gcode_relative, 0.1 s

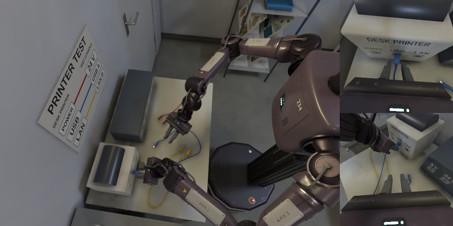R 550 71 124, 40 58 -71, 82 -57 0, 22. L 657 232 55, 64 3 -77, 2 -100 -2, 28. Base. Camera 491 409 1027, 7 -47 -88, -99 -15 0

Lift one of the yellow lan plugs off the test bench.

T1 G91 G1 X-0.6 Y0.0 Z-0.4
T2 G91 G1 X-0.7 Y0.2 Z0.6
